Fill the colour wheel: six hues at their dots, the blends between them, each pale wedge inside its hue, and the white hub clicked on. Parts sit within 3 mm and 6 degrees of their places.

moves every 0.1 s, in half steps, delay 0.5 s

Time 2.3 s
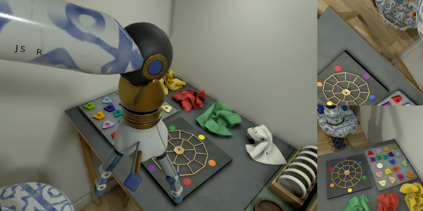C539 R495595309499600500416500555142t500418647i571541647m429541647e424511274

hold
B503502500
B510506500
B520511500
B529516500
B536520500
B540523500
B542524500
B541523501
B538521501
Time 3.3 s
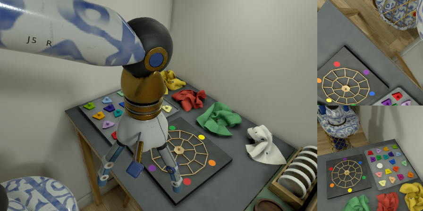C539 R495595316499600500416500555142t500418647i571541647m429541647e425511279

B532517500
B524513500
B514508500
hold
hold
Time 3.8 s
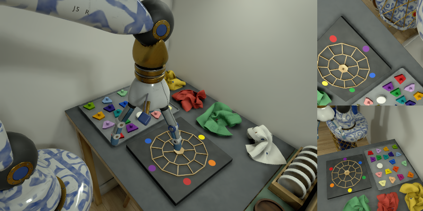C539 R497595344499600500416500554142t500418647i571541647m429541647e427511308

hold
hold
R495504506t500501500i499500500m501500500
R489508514t500507500i494497500m506497500
R481514523500506500500t500512500i490494500m510494500
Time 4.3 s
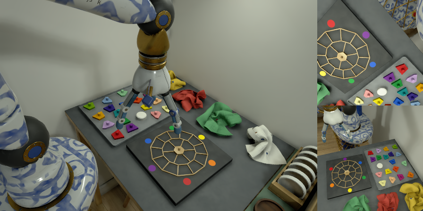C539 R498595351499600500416500554142t500418647i571541647m429541647e427511316

R475520531500512500500t500511500i491494500m509494500
R472524534500516500500t500509499i491495499m509495499
R472524534500522500500t500506500i491495500m509495500
R472524534502524501500t500505500i490495500m510495500
R471524536502524501500t500505500i490494500m510494500
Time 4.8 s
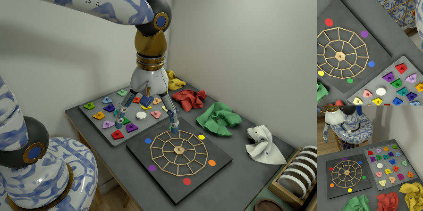C539 R495597354499600500417500556133t500425647i565538647m435538647e427511316

R472526534502524501500t500507500i490494500m510494500
R474526533500524500500t500508500i490494500m510494500
R474526533500524500500t500508500i490494500m510494500
R472526534503526500500t500508500i490494500m510494500
R472528531503524500500t500508500i490494500m510494500
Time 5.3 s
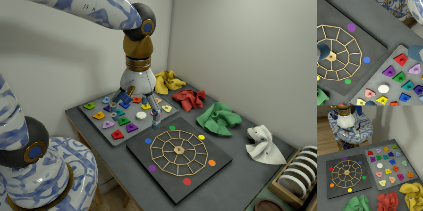C539 R487604364499600499430500572104t500437647i550529647m450529647e427511318

R475530531502524501500t500508500i489494500m511494500
R475530531500524500500t500510500i489494500m511494500
R475530531500524500500t500512500i489494500m511494500
R475532531502524501500t500512500i489493500m511494500
R476534530502524501500t500512500i490494500m511494500
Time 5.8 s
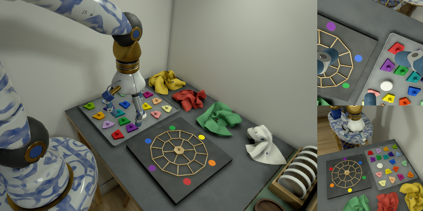C539 R480612373500600500449500586073t500449647i536521647m464521647e429511322

R479536526502526501500t500513500i495497500m505497500
R479536526502526501500t500513500i496498500m504497500
R480538525500524500500t500512500
R481540523501524498500t500506497i489494495m511493495
R485542519503524500500t500502500i499499500m501499500
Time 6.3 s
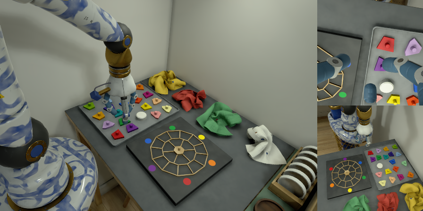C539 R473621382499600500470500596037t500466647i520511647m480512647e432511330

R487546516502524501500t500502500i501500500m499501500
R491548511500520500500
R495546506500516500500
R499536502502510501500
R500524500
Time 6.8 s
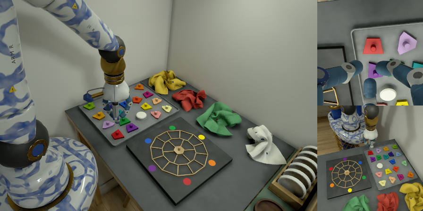C539 R468631388500600500492500600015t500481645i512507645m488507645e435512338

R500510500501502498500
hold
R500500500500500500500
hold
hold
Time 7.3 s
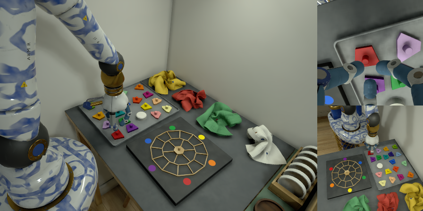C539 R467643390499600500507500600019t500482646i515509646m485509646e440515349

R504504495
R508512491
R508520491
R505524494
R501524496
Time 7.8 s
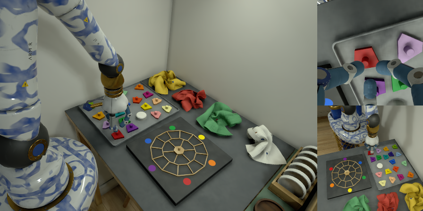C539 R467643390500600500508500600019t500482646i516509646m485509646e440515350

R500520497t500502500i498499500m502499500
R500514500t500504500i496498500m504498500
R500510500
Rt500504500i501501500m504497500
Rt500503501m500500499
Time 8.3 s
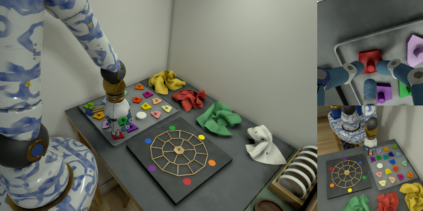C539 R468649388499600500508500600019t500482646i516509646m485509646e443516353

Rt500499500i500499500m502498498
Rt500500499i494496498m506495496
R500506503t500503498i490493495m511492494
R502494501t500506497i489494495m513493493
R504480498500504500500m513494494
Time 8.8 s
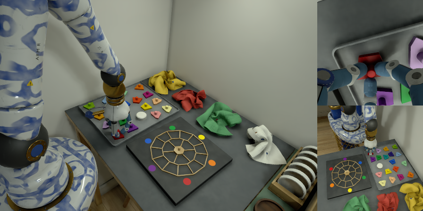C539 R468650388499600500508500600013t500489646i514509646m486509647e443517354

R514462488500522500500m510495495
R530456478500540500500i493494496m506497497
R547468471500552500500
R556484466500560500500
R557494464500562500500
R559498462500562500500
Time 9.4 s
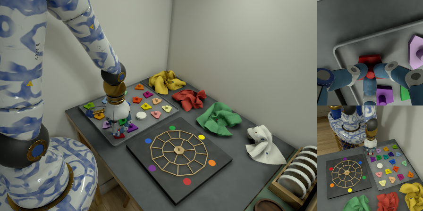C539 R469647388499600500511500599007t500488645i511508645m492504644e441515351

R559500462500560500500i493493496
R559502462500560500500
R559500462498562499500
R559500462498560499500
R557500464500560500500
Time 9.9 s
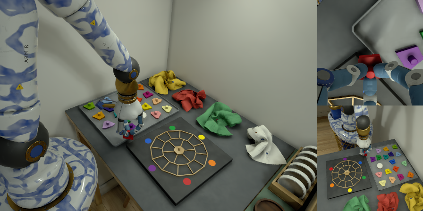C539 R482641379499600501560500580007t500488645i511507645m492504644e443514346

R559500462500560500500
R559500462498562499500i494492496m505496497
R559500462498562499500
R557500464501560498500e526516521
R559500462501560498500e529518521
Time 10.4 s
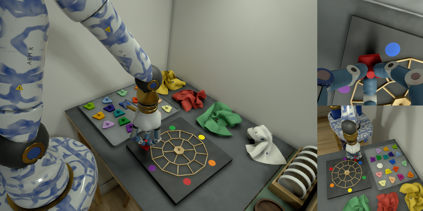C539 R498641368499600501594500533007t500488645i511507645m492504644e450517349

R557500464498556499500
R553500466498550499500
R541502474500532500500
R528506481500514500500
R515504491
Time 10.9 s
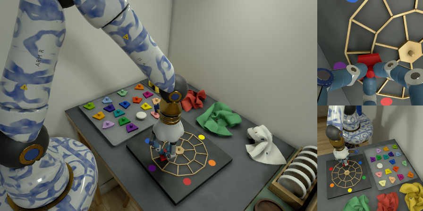C539 R514641358500600501597500475007t500487645i511506645m492504644e458521353

hold
R500500500
hold
Rt500507497i494492496m504497498
R503504500501496498500
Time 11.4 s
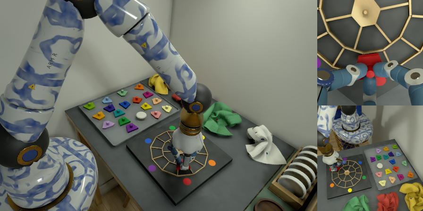C539 R526642350500600500584500446007t500487645i512506645m492504644e465525356

R505512497501494498500
R505516497500494500500
R504516498
R501512498500496500500
R500510500
R500508500
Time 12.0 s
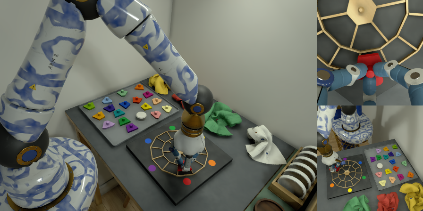C539 R526643350500600501585500447007t500487645i512506645m492504644e465525355

R500506500
hold
hold
Rt501505498i495493497m501498499
R500500500t500504498i496495497
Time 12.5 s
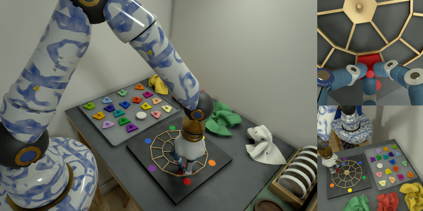C539 R527647350500600501587500451007t500487645i512506645m492504644e468527356

Rt500501499i499498499m500499499
R500498500t500499500i501500500m500501500
R499486502t500499500i501501500m499501500
R498472506500502500500t500499500i501501500m499501500
R490460525500506500500t500499500i501501500m498501500
R479454552500508500500
R467468579500512500500t500499500m497502501
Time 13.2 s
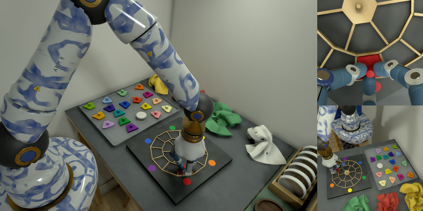C539 R527647350500600501587500451008t500487645i512506646m491504644e469527356

R463488594499514502500t500498500i501501500m496503501
R461498602499514502500t500498501m496503502
R460500604500514500500t500498501i501501501
R458500603500514500500
R460500601502514501500m499501500
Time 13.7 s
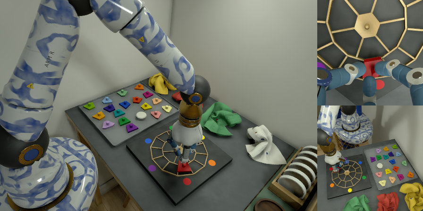C539 R523638360501600501584500445013t500485646i514508646m489505645e459523357

R460500601502514501500m499501500
R460498601502514501500
R460500604501516498500
R460500601501514498500
R460500601502514501500
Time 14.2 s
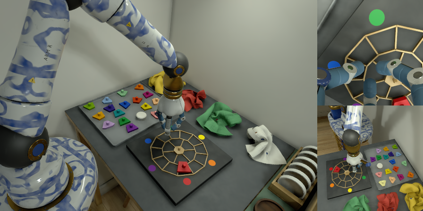C539 R512638389500600499575499434019t500482646i515509647m485508646e450525368

R460500601502514501500
R460500601502514501500
R460498601502514501500e476540545
R461498602503514500500
R461500602501514498500
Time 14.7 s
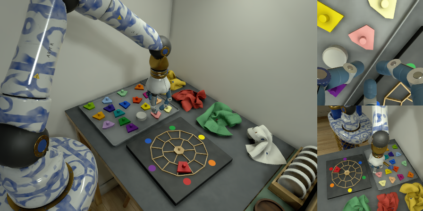C539 R501638417500600499565499424019t500482646i515509647m484509646e443531380

R461500599500514500500
R461500599502514501500
R462506595503514500500
R466512583503512500500
R480520553
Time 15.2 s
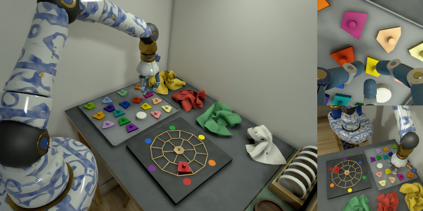C539 R490637446500600499554499416019t500482646i515509647m484509646e437543392

R493524525
R499514507
hold
hold
hold
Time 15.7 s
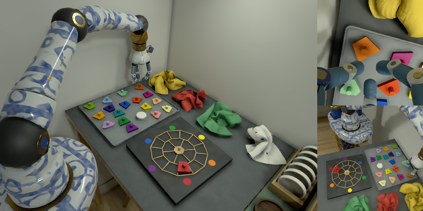C539 R481640469500600499545499411019t500482646i515509647m484509646e439560402

hold
R503512503
R505524504
R503530503
R502528501t500503500i497498500m502499500
R500520500t500505500i495497500m504498500
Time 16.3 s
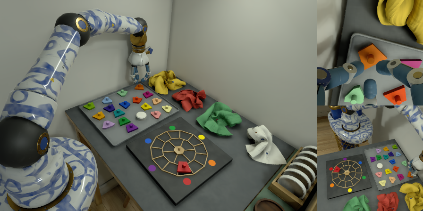C539 R481642470500600500545500411019t500482646i515509647m484509646e439561403

R500512500
Rt500505500i495497500m504497500
R500502500t500505500i495497500m504497500
Rt500500499i499500499m502499500
Rt500503498i495497496m504498497
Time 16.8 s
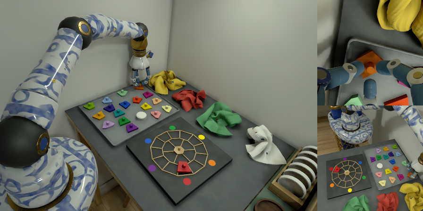C539 R482649470500600500545500411017t500484647i514508647m485509647e440564404

R500498500t500506497i490495494m508495495
R500486500t500509496i488493493m511494493
R503472497
R511454480500492500500
R521444461500482500500
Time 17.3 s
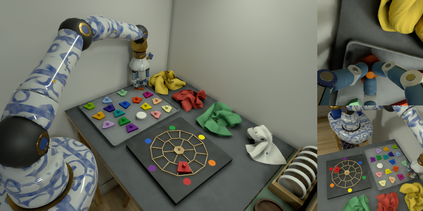C539 R482650470500600500545500411009t500488646i511506647m489506647e440565404

R536458436500476500500
R548482418499472502500
R553494409497470500500
R555498406498468499500e513454464
R552500406498468499500
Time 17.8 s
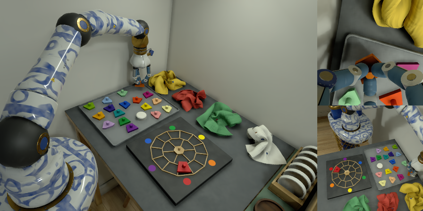C539 R484641466500600500551500414007t500489646i509505646m489506646e440557401

R554500407498470499500
R554498407498470499500
R554498407499470502500
R554500407499470502500
R554500407498470499500
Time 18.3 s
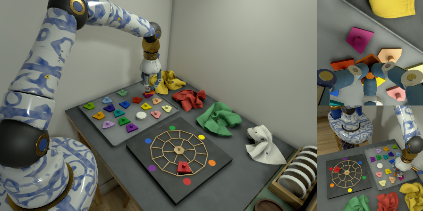C539 R496639444500600500571500430007t500489646i509505646m489506646e442545393

R551500408498470499500
R553500409498468499500
R556500409498468499500
R553500409497470500500
R553498409499470502500
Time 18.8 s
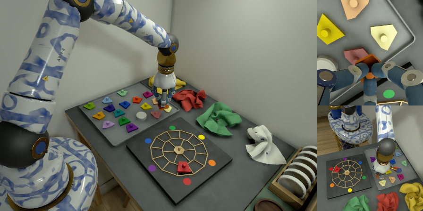C539 R512638416500600500589500455007t500489646i509505646m489506646e452534379

R553498409500470500500
R553500409498470499500
R553500409498470499500
R548502415498474499500
R543504424498478499500
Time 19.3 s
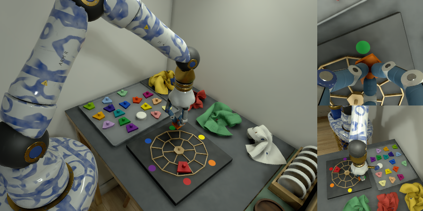C539 R527638391500600500599500484007t500489646i509505646m489506646e462530368

R530508447500486500500
R517512470500494500500
R507508488
hold
hold
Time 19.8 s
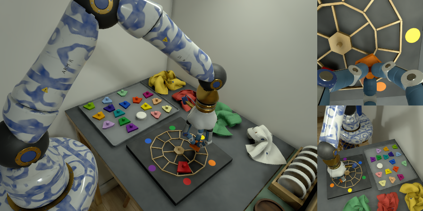C539 R540639367500600500600500510007t500489646i509505646m489506646e472531358

R499500502i490495494
hold
R499508502500496500500
R499514502500494500500
R500520500500496500500
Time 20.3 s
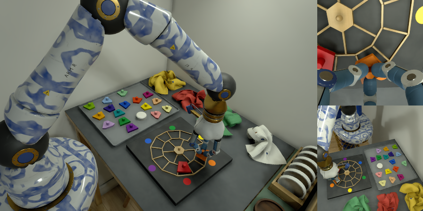C539 R542641363500600500599500512007t500489646i509505646m489506646e475532357

R500520500500496500500
R500518500
R500514500
R500510500
R499508502
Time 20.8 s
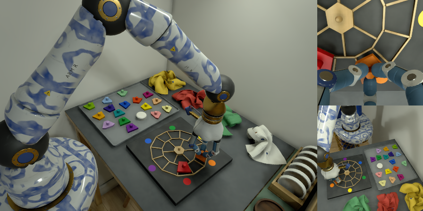C539 R542644363500600500599500515007t500489646i509505646m489506646e476533357

hold
hold
R500502500t500506497i493495496m508495496
R500500500t500502499i498498499m503498499
Rt500499500i501500500m499500500
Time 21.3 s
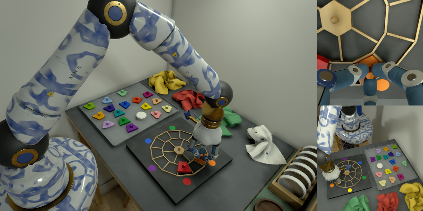C539 R542647363500600500599500516007t500489646i509505646m489506646e477534357

Rt500499500i501501500m499501500
Rt500498500i501501500m498501500
Ri501501500
hold
R500498500t500498500i502501500m499501500
R500488500t500496500i504502500m498501500
R497476503
R485462519
R470454540
R455468562e454480522
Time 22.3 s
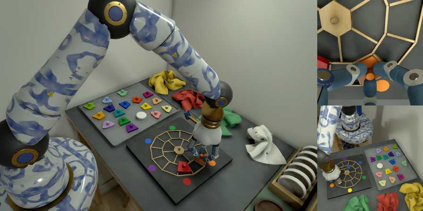C539 R542647363500600500599500516012t500486646i512507646m487508646e477534357

R446488577
R438498586500498500500
R439498585
R438498583
R437500585
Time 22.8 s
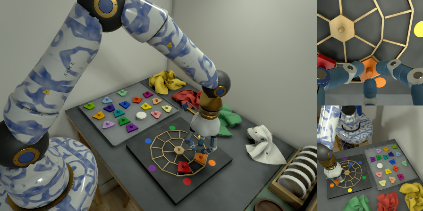C539 R538638369501600500599499516019t500483646i515509646m485509646e469529359

R438500586500498503500
R439500585
R439500585
R438500586
R439500585501498498500
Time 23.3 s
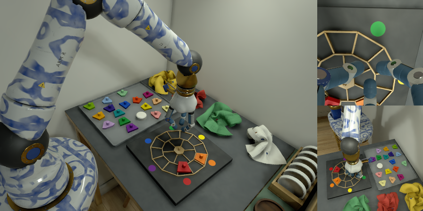C539 R521638393501600500599499517019t500483646i515509646m485509647e458528367

R440500580
R444506576
R450516568
R469522542
R487522516
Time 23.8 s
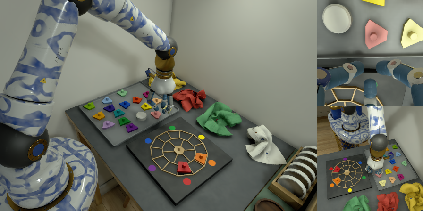C539 R506638414500600499598500518019t500483646i515509646m485509647e452529374

R497514503502500501500
hold
hold
hold
R498506499
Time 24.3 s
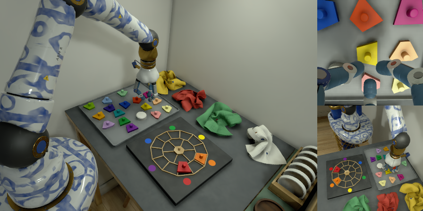C539 R493641433501600499598499519019t500483646i515509646m485509646e446534382

R498512496
R497518495
R498520496
R498520499
R500516500t500502500i498499500m502499500
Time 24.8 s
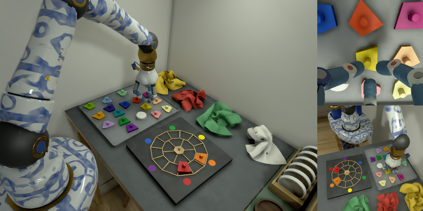C539 R492643433500600500598500519019t500483646i515509646m485509646e446535383

R500512500t500504500i496498500m504498500
R500508500
Rt500504500i496497500m504498500
Rt500504500i496497500m504497500
R501500498t500504500i496497500m504497500
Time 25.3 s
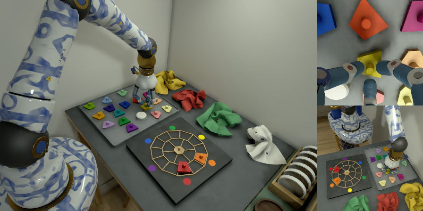C539 R492648432500600500598500519018t500483646i515509646m485509647e447537384

Rt500501499i497499498m503498498
R500498500t500504497i493496495m507497495
R500486500t500508495i489494492m510495493
R503470497i489494494m510494494
R518454481
R536446462500502500500
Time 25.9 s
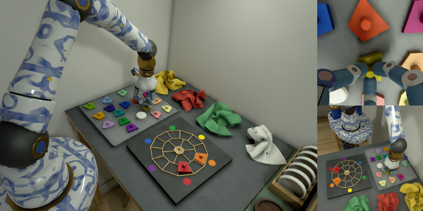C539 R492649432500600500598500519009t500488647i511506648m490506648e448537384

R556462440
R571484424499502502500m510495495e529488474
R578498422499504502500
R578500422
R578500419498504499500
